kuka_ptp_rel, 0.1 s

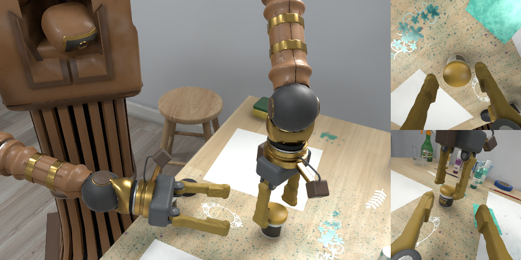R joints 50 -4 109 56 138 14 -95, 541 235 821, 34 93 -12, 94 -34 0, 72. L joints 115 26 20 73 -40 -49 -142, 556 334 812, 0 0 -100, 42 -91 0, 64. Torso joints 339. Camera 981 66 1314, -79 22 -57, 27 96 0

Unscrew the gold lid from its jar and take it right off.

R: PTP_REL {A1 0.00, A2 0.03, A3 -0.03, A4 0.07, A5 0.00, A6 -0.04, A7 0.02}
L: PTP_REL {A1 0.05, A2 0.02, A3 -0.05, A4 0.16, A5 -0.04, A6 0.12, A7 0.05}
L: GRIP(24.0)
